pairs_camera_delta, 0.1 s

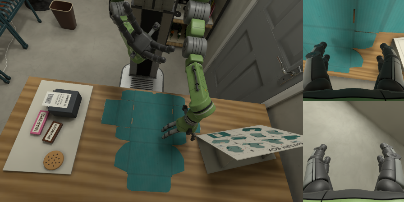R -16 -167 395, 14 14 -98, -75 -63 -19, 126, tips 18 -74 147, 18 74 147, -18 74 147, -18 -74 147. L 131 166 775, -22 59 78, 98 11 19, 126, tips 18 74 147, 18 -74 147, -18 -74 147, -18 74 147. Base. Camera 1637, 13 -43 -89

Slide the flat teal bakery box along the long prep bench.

R: position x=+8 y=+10 z=+4 rotation rx=+1.4 ry=-3.4 rz=+3.8 thumb thumb_x=+0 thumb_y=+0 thumb_z=+0 index index_x=+0 index_y=+0 index_z=+0 middle middle_x=+0 middle_y=+0 middle_z=+0 ring ring_x=+0 ring_y=+0 ring_z=+0 | L: position x=-4 y=+5 z=-2 rotation rx=-1.4 ry=+0.7 rz=+1.6 | base forward=+0 left=+0 turn_left=+0.0
